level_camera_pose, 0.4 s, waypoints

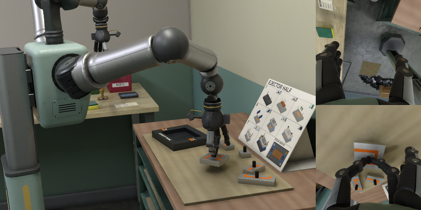R 163 536 1484, 1 100 0, 41 -1 91, 5, tips 0 -11 145, 23 87 141, 0 12 146, -23 87 141. L -283 306 2251, 0 100 0, 38 0 -92, 126, tips 0 76 145, 23 -74 147, 0 -74 147, -23 -74 147. Base. Camera 616, -1 24 97, 100 6 0
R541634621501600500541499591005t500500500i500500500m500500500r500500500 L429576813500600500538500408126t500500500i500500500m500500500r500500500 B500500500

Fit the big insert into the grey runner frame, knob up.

R534626641500600501519499598000t500517492i500498501m500474486r500498501 L429577813500600500538500408126
